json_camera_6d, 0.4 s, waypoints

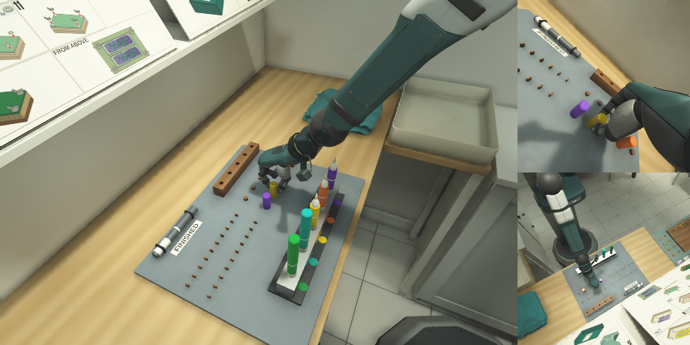R 39 34 751, 4 73 69, -85 -34 41, 6, tips 15 32 124, 15 62 125, 6 44 73. Camera 1383, -4 -73 -68
{"arm": {"position": [0.039, 0.034, 0.751], "rotation": [-0.529, 0.596, -0.604, -0.848, -0.340, 0.407], "gripper": 0.006, "thumb": [0.015, 0.032, 0.124], "index": [0.015, 0.062, 0.125], "middle": [0.006, 0.044, 0.073]}}

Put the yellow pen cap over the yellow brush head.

{"arm": {"position": [0.043, 0.016, 0.723], "rotation": [-0.528, 0.595, -0.606, -0.848, -0.339, 0.406], "gripper": 0.000, "thumb": [0.016, 0.043, 0.121], "index": [0.017, 0.051, 0.122], "middle": [0.006, 0.044, 0.069]}}
